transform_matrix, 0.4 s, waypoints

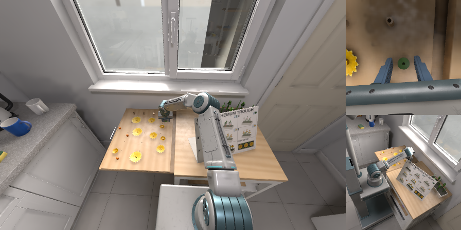R 695 247 -7, 29 2 -96, 9 -100 0, 42. Base. Head 3 46. Camera 4 154 769, 70 3 -72, 5 -100 0
matrix: 0.951 0.091 0.294 0.695 0.088 -0.996 0.024 0.247 0.295 0.003 -0.955 -0.007; gripper: 0.042
base: 0.000 0.000 0.000
head: 0.049 0.798

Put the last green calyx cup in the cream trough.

matrix: 0.951 0.079 0.299 0.695 0.078 -0.997 0.016 0.247 0.299 0.008 -0.954 -0.007; gripper: 0.000
head: 0.053 0.799
